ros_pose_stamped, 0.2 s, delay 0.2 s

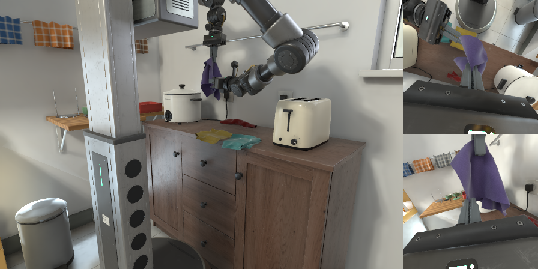R 400 -22 1070, 26 96 9, 97 -26 0, 2. L 451 12 1170, -14 0 -99, -3 100 0, 2. Base. Camera -528 -755 1080, 74 64 -23, 65 -76 -1
right_pose: {position: {x: 0.4004, y: -0.0217, z: 1.0697}, orientation: {x: -0.537, y: -0.410, z: -0.586, w: 0.448}}
right_gripper: {position: 0.0018}
left_pose: {position: {x: 0.4506, y: 0.0123, z: 1.1697}, orientation: {x: 0.013, y: -0.998, z: 0.002, w: 0.068}}
left_gripper: {position: 0.0023}
base: {forward: 0.0000, left: 0.0000, turn_left: 0.000}

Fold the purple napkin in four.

right_pose: {position: {x: 0.4213, y: -0.0434, z: 1.1113}, orientation: {x: -0.582, y: -0.446, z: -0.542, w: 0.411}}
right_gripper: {position: 0.0000}
left_pose: {position: {x: 0.4686, y: 0.0083, z: 1.1888}, orientation: {x: 0.065, y: -0.996, z: 0.005, w: 0.068}}
left_gripper: {position: 0.0054}
